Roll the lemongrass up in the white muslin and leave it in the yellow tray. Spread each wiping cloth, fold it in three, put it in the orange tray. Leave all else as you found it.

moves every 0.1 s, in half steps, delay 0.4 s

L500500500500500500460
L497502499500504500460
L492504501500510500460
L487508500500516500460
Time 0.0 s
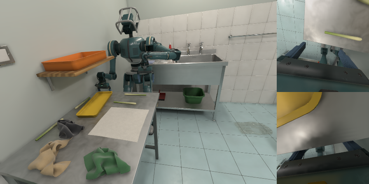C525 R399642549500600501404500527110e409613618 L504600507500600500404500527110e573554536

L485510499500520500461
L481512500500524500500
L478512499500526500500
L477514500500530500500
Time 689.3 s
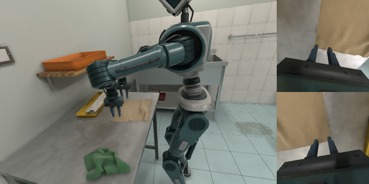C525 R459624482500600500401500513031e507544533 L451623421500600499599500487031e463533356

hold
hold
hold
hold
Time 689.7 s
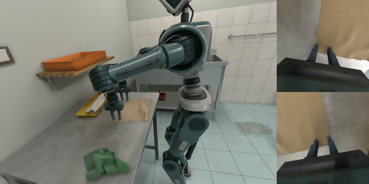C525 R458628482500600500401500513031e507545532 L450627421500600500599500487031e464535357

hold
hold
R500504500 L500502500
R500506500 L500504500
R500508500 L500506500
R500508500 L500506500
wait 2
R500506500
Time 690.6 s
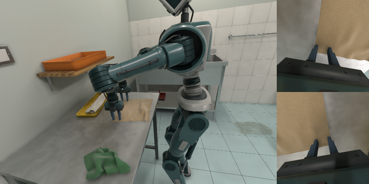C525 R458628482500600500401500513031e507545532 L450628421500600500599500487031e464535357

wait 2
R502506499498500501492 L502506499500500500492
R504506501 L504506499
R506506500500500500492 L506506498500500500492
R508506499500500500492 L508506497500500500492
R508508499500500500492 L508506499500500500492
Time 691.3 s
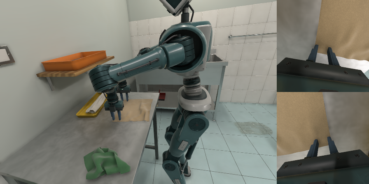C525 R458628482500600500401500513031e508545532 L450628421500600500599500487031e464535357

R508508499500500500494 L508506499500500500493
R508508499500500500495 L508506497500500500495
R510508499 L508506497500500500497
R508508499500500500497 L508506497499500498497
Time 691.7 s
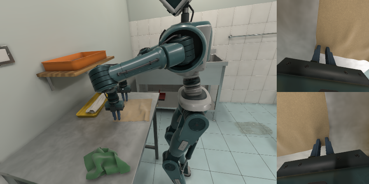C525 R460628482500600499401500513012e508545533 L452628421499600500599501487013e464535356

hold
hold
L501506497500500500500
R503506501
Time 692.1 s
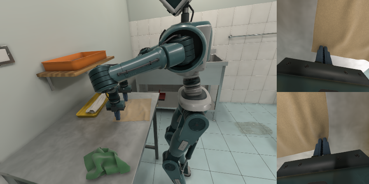C525 R461628481499600500401499513002e509545534 L453628421499600500599501487000e464535356

hold
hold
hold
L500502500499500498532
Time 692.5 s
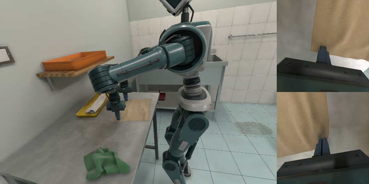C525 R461628481499600500401499513002e509545534 L453628421499600500599501486000e464535356

L500498500
L498492501499502498500
L496486501499504498500
L491490503499502498500
L487498505
L487504505
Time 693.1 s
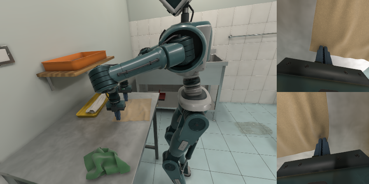C525 R461628481499600500401499513002e509545534 L453627421500600500599500486012e464535356

L489506504
L492508503
L496510501
hold
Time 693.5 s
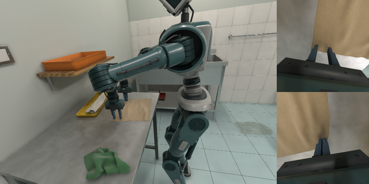C525 R461628481499600500401499513002e509545534 L451626421501600500599499485032e464535357

hold
hold
hold
hold
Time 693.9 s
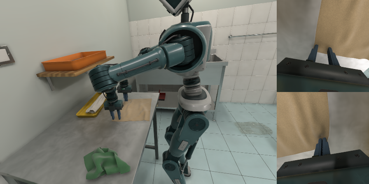C525 R461628481499600500401499513002e509545534 L450627422501600500599499485032e464536357

L498502501
L498504501
L500506500
L500506500
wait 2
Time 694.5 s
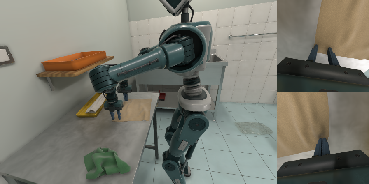C525 R461628481499600500401499513002e509545534 L450628422501600500599499485032e464536357

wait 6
L502506499499500498492
L506506498
L508506497
L509508497500500500492
L509508497
L509506497499500498493
L509508497
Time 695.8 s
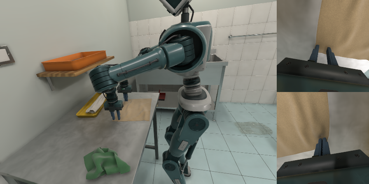C525 R461628481499600499401499513002e509545534 L450628422501600500599499485024e464536357

L508508497497500499496
L508506497
L505506496500500500497
hold
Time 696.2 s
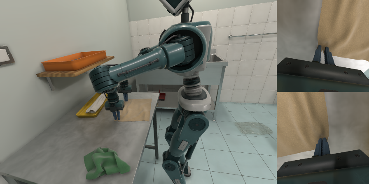C525 R461628481499600499401499513002e509545534 L452628422501600500599499485010e464536357

L501508497
hold
hold
hold
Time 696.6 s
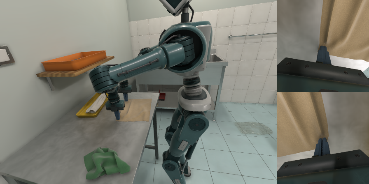C525 R461628481499600499401499513002e509545534 L453628421501600500599499485000e464536356

hold
R503504501501502497500 L497502499
R501500504 L492498503498502501500
R498496505499504498500 L484496508498504501500
R494492508499506498500 L479494512500506500500
R491494511502508499500 L477494514500508500500
R491496511502508499500 L475496515500508500500
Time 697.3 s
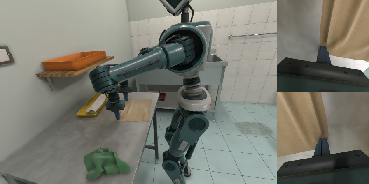C525 R461628481500600500401500514002e509545534 L452627421501600500599499485000e464536357

R489496510500508500500 L475498515500506500500
R489496510500508500500 L475498515500506500500
R489498510500508500500 L475500513500506500500
R489500510500506500500 L475500513500508500500
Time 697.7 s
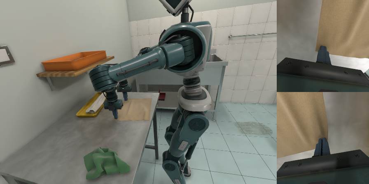C525 R460627483501600501402500519002e509545534 L448626424501600499598499480000e463536360

R491500510500506500500 L480500511
R494500506 L486500509501504502500
R497500503500502500500 L493500504
hold
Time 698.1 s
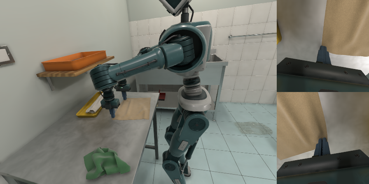C525 R458627485501600500403501524002e508545534 L443626427501600499597499476000e462537364

hold
hold
hold
L502496499500498500532
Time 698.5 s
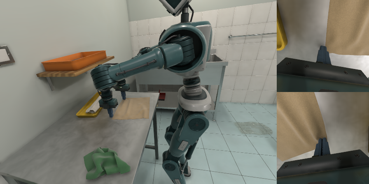C525 R456626487501600500404501527002e508545534 L440626428500600499596500473000e462537365

L504492501502494499500
L507488502502490499500
L511486502500488500500
L515490501500488500500
L520498502500488500500
L522500501499488498500e499494498
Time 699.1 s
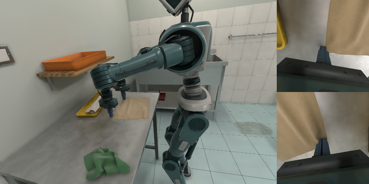C525 R456627487501600500404501527002e508545534 L441625428500600500597500476000e462536364

L522502501499488498500e499494498
L518506502502490499500
L515510499500492500500
L510514499
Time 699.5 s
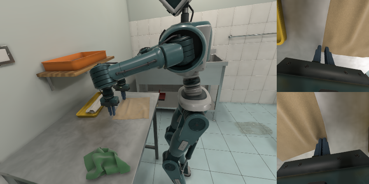C525 R456627487501600500404501527002e508545534 L444623429500600500599500485021e462535363

L504514501500498500500
L500510500
hold
L500500500
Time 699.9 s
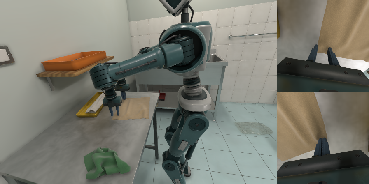C525 R456626487501600500404501527002e508545534 L448625429501600500600499492032e462536363

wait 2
L502502499
L504502499
L506504498
L506502498
L504502501
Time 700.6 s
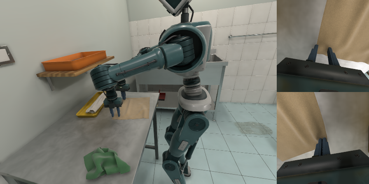C525 R456627487501600500404501527002e508545534 L448626429501600500600499492032e462537363

hold
L500500500
hold
hold
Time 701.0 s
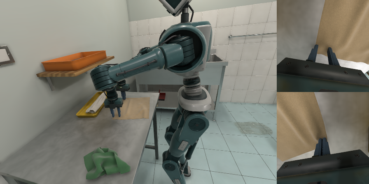C525 R456627487501600500404501527002e508545534 L449627429501600500600499492032e462537363

hold
L500502500
L500504500
L500506500
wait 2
L500504500
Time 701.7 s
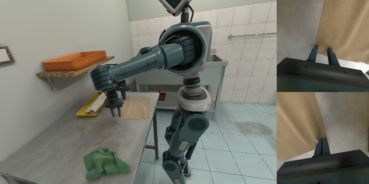C525 R456627487501600500404501527002e508545534 L449627429501600500600499492032e462537363

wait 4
L502504499500502500492
L506504500
L508506499499500498492
L508506497
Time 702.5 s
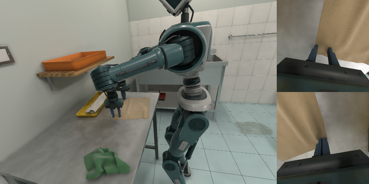C525 R456627487501600500404501527002e508545534 L449628429500600500600500492032e462537363

L508504497500500500492
L509506497
L510506499499500498496
L510506499
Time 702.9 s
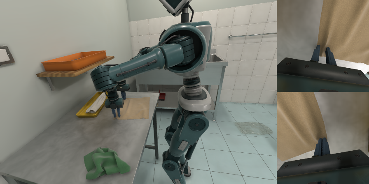C525 R456626487501600500404501527002e508545534 L450628429500600500600500492018e463537363

L508506499499500498497
hold
hold
hold
